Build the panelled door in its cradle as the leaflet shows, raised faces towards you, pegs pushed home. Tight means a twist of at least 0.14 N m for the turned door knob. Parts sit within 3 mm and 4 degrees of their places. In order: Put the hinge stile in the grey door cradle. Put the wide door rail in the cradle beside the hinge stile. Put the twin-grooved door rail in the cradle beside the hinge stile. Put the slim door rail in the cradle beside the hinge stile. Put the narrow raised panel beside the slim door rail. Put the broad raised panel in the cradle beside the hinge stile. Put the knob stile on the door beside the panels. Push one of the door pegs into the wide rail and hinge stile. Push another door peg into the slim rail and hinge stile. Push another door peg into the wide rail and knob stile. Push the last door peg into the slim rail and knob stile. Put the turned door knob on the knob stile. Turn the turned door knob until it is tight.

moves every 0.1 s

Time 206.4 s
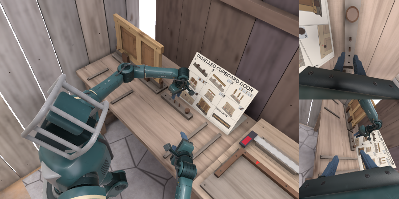C549 R536735393498546589545421542067e516724274 L541772489491598516414500449026e471716483

hold
L500503500
L500507500
L500513500
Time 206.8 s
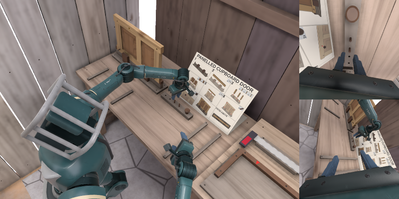C549 R536735393498546589545421542067e516724274 L541774489491598516414500449026e471716483

L500517500
L500518500
L500516500
L499512500
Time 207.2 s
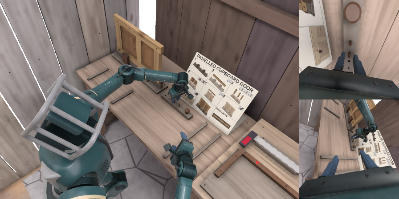C549 R536735393498546589545421542067e516724274 L541781489491598515414500449026e471719483

L500507500
hold
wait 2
L500500500500500500474
hold
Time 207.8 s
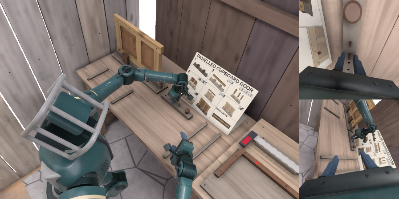C549 R536735393498546589545421542067e516724274 L541782489491598515414500449026e471720483

hold
hold
hold
hold
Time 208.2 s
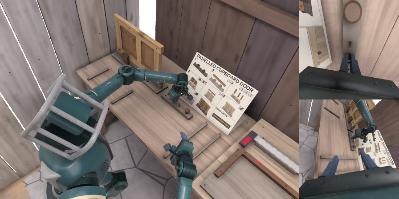C549 R536735393498546589545421542067e516724274 L541782489491598515414500449007e471720482

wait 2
L500497500
L500494500
L500488500
L499483501
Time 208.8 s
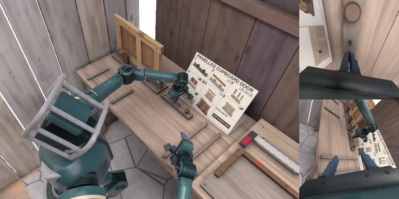C549 R536735393498546589545421542067e516724274 L541780489491598516414500449007e471719483

L496478502500500498500
L492476504501499497500
L486474508501498495500
L480473512502498493500
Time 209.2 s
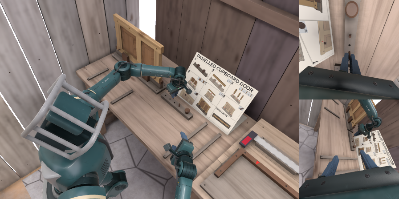C549 R536735393498546589545421542067e516724274 L538769491496599517415505448007e465715487

L472472517502497489500
L465471520503495487500
L459472524503494485500
L456474526504495483500
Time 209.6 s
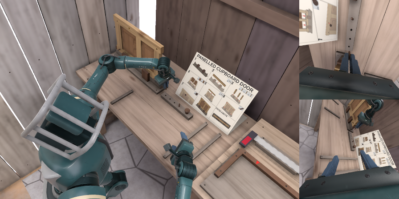C549 R536735393498546589545421542067e516724274 L526759498510597521419520444007e442713497

L454475527504495483500
L453474527504494483500
L454474528503494483500
L455474529503494482500
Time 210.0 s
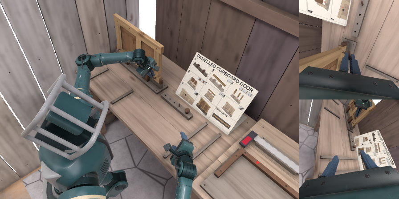C549 R536735393498546589545421542067e516724274 L504746511535589529435546440007e412715499

L456475532503493482500
L457477535503492482500
L459479538503492482500e451515478
L461480542502491482500e459518478
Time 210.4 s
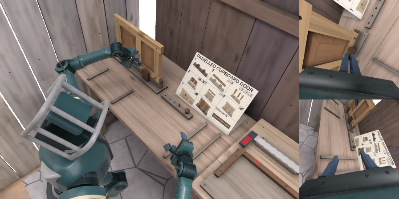C549 R536735393498546589545421542067e516724274 L486736525554575538456563436007e387720491

L463482546501490481500e467516479
L464483548501489481500e474516481
L465483549501489481500e481516484
L465483550501489481500e488516488
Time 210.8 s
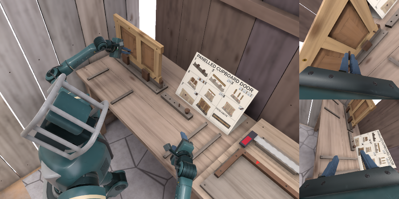C549 R536735393498546589545421542067e515724274 L470728545566558548485572433007e376727483

L464483550501489481500e493515491
L463483549501489480500e497514494
L463483549501489480500e502514498
L464483550501489481500
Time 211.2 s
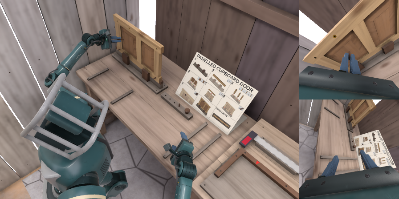C549 R536735393498546589545421542067e515723274 L455720566572537559517573434007e374733480

L469484549501490482500
L474484548501491484500
L478485545501491485500e520501514
L482487541500492486500
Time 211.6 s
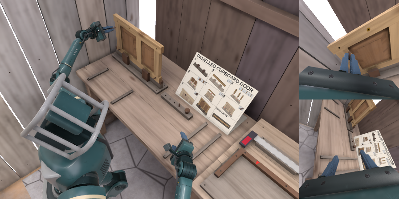C549 R536735393498546589545421542067e515724274 L443714587570519569543566438007e380735485

L495492530500495491500
L508497518
L510499508
hold
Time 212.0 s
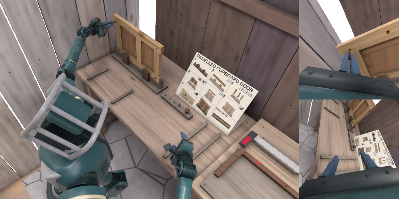C549 R536735393498546589545421542067e515724274 L443712596568513572551562440007e386732489

hold
hold
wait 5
L501500501
L503500502
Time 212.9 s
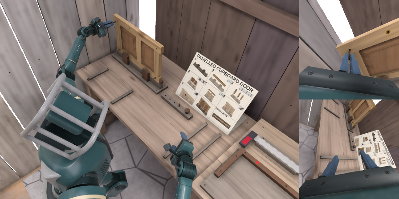C549 R536735393498546589545421542067e516724274 L443712596568513572550562440007e387732489

L504499503
L504499503
L504500503500500501500
L504500503
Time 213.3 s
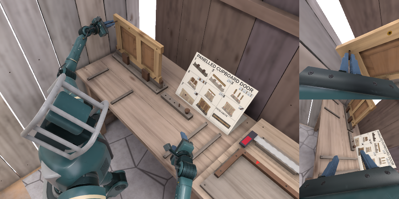C549 R536735393498546589545421542067e516724274 L445712597568514572550562440007e388731490

L504500503
L504500503
L504500503
L504500504
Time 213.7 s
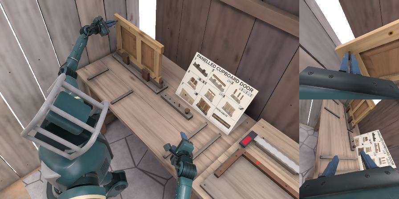C549 R536735393498546589545421542067e516724274 L446712598568514572550563440007e389730491

L505500504
L505500504
L504500503
L504500503
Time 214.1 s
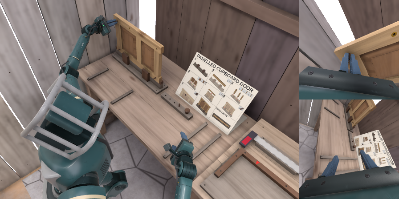C549 R536735393498546589545421542067e516724274 L448712600568514572550563440007e391729492

L504500503499500501500
L504500504
L504500503499500501500
L504500503498500502500
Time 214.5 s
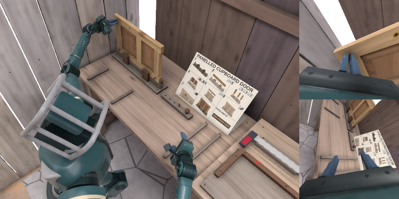C549 R536735393498546589545421542067e515724274 L450712601568515572549563440007e393727493

L505499504
L505500504499500502500
L505500504
L504500503499500501500
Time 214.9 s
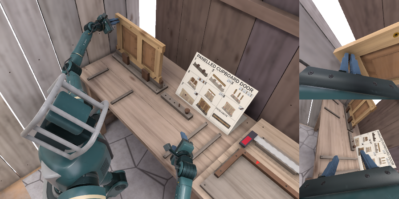C549 R536735393498546589545421542067e516724274 L452711603568519571548563438007e396724495

L504500503499500501500
L505500504
L506501505
L501501501500500500500
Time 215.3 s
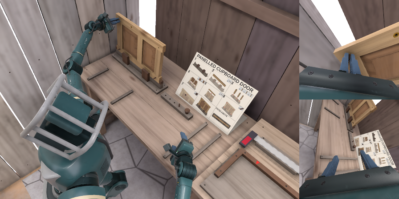C549 R536734393498546589545421542067e516724274 L452711604567520571547563438007e398723495

hold
hold
hold
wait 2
L500500500500500499500
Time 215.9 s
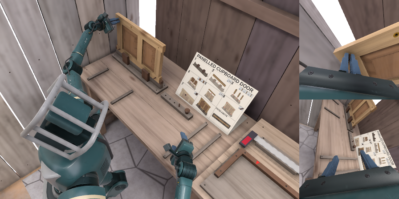C549 R536735393498546589545421542067e516724274 L452711603567520571547563438007e397723495

L499501498501500498500
L498501498
L498501497501500498500
L497501497501500498500
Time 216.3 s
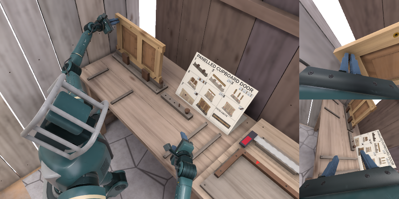C549 R536735393498546589545421542067e515724274 L451712603568518571549562439007e395725494

L497501497501500498500
L497501497501501499500
L497501497502501499500
L498501498501500499500
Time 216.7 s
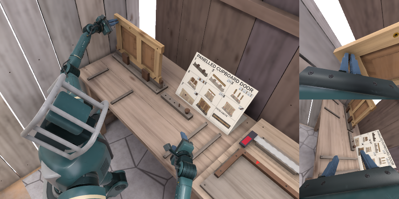C549 R536735393498546589545421542067e516724274 L450712601568515572550562440007e393727493

hold
hold
L500500500500500500519
hold
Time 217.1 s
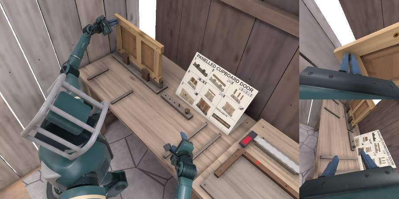C549 R536735393498546589545421542067e516724274 L450712601568514572551562440009e392728493

hold
hold
hold
L498500498
